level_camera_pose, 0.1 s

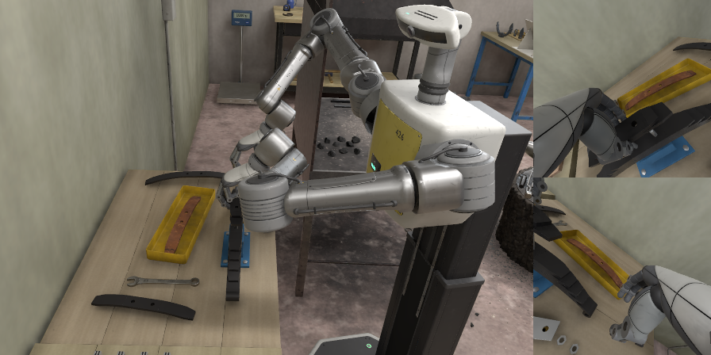R -28 780 1345, 0 100 -1, -100 0 -2, 50, tips 13 17 134, 25 84 135, 7 84 135, -11 84 131. L -55 745 1077, 1 100 -1, 100 -1 3, 31, tips 14 -25 134, 26 -72 135, 6 -72 135, -11 -46 60. Base. Camera 939, 3 52 86, 100 -5 0
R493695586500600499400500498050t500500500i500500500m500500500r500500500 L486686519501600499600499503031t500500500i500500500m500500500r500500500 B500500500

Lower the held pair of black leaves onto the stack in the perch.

R493695587500600500400500498050 L486688522501600500600499503016t493457482i497521493m500520491r500500501
